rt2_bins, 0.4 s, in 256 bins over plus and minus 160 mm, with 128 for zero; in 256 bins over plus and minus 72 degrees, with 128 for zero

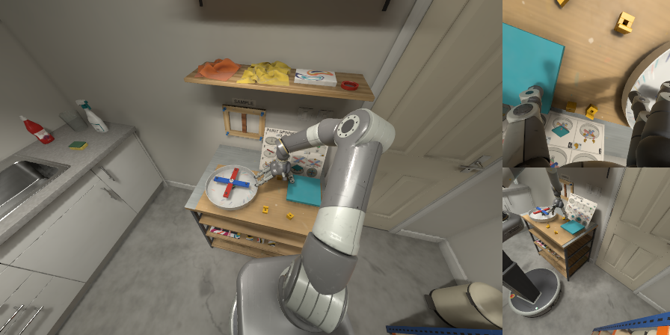R 616 -60 960, 1 1 -100, 3 100 1, 152, tips 0 -92 176, 30 125 157, 0 91 178, -30 125 157. Base. Camera 19 149 1759, 67 -6 -74, -9 -100 0

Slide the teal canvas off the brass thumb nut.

0 116 54 119 128 128 112 0 128 128 128 128 128 128 128 128 128 128 128 128 128 128 128
